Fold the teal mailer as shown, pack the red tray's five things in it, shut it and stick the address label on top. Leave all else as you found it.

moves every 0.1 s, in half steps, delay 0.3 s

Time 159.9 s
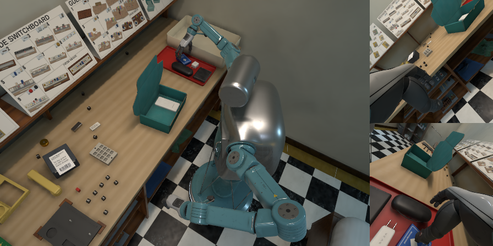C555 R516777583500600499427499432080t515499625i521594625m504594625e581746559 L508770332500600500582500443040t515481624i521426625m504426625e589691301

R501502534502506501500e481478502
Re494492499
hold
hold
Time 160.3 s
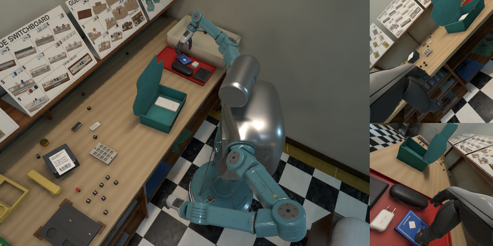C555 R516778594500600499423500437081t515499624i521595625m504594625e577738561 L508770332500600500582500443040t515481624i521426625m504426625e589691301

hold
hold
hold
hold
R500540500
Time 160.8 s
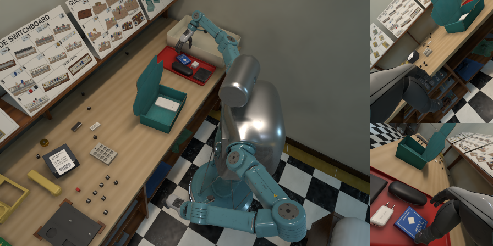C555 R516778597500600500421500438081t515499624i521595625m504594625e576736561 L508770332500600500582500443040t515481624i521426625m504426625e589691301

R503578499t500505500i500497500m500498500
R504584497500502500500t500502500i500498500
R501568498t500504500i500497500m500498500
R501552498500500500500t500511500i500492500m500495500
R500542500t500502500i500498500m500499500
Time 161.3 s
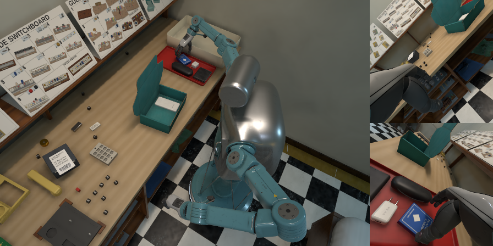C555 R516789597500600500421500438077t515501625i521593625m504593625e576740560 L508770332500600500582500443040t515481624i521426625m504426625e589691301

R500524500t500498500i500501500
R500508500i500504500
Rt500496500
Rt500501500i500497500m500497501
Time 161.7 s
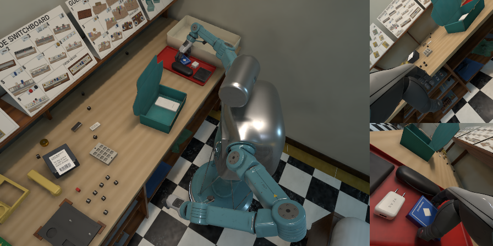C555 R516799597500600500421500438066t515507625i521588625m504590625e574746559 L508770332500600500582500443040t515481624i521426625m504426625e589691301

Rt500508500i500491500m500491501
R500502500t500510500i500488500m500488500
Rt500510500i500489500m500488500
Rt500502500i500498500m500501500
Rt501511500i500495500m500500499
